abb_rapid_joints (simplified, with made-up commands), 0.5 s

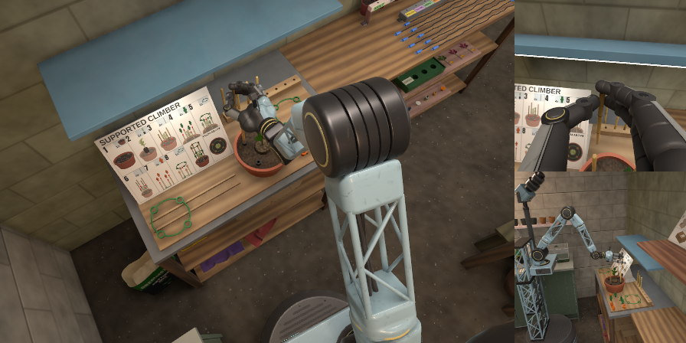R joints 6 36 -2 122 -20 -57 99, 866 -27 1196, 97 16 -20, 17 -99 0, 4, tips 0 -12 175, 30 0 174, 0 15 179, -30 95 176. Torso joints 638. Base. Camera 209 182 2051, 40 -16 -90, -44 -90 -3
MoveAbsJ [5.8,35.5,-2.2,121.8,-20.2,-57.5,98.9], v10, fine, tool0;
g_MoveTo 4.0;
Set_thumb [0.0,-12.0,175.0];
Set_index [30.3,0.4,173.7];
Set_middle [0.0,15.2,178.9];
Set_ring [-30.3,94.7,176.1];
Set_torso [638.2];
Set_base [0.0,0.0,0.0];

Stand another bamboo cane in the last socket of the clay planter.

MoveAbsJ [-6.7,32.2,-2.5,133.0,11.3,-63.2,87.6], v200, fine, tool0;
g_MoveTo 0.0;
Set_thumb [0.0,-1.4,170.2];
Set_index [30.3,0.8,173.8];
Set_middle [0.0,-0.6,172.7];
Set_ring [-30.3,94.5,176.2];
Set_base [-0.2,0.0,0.0];
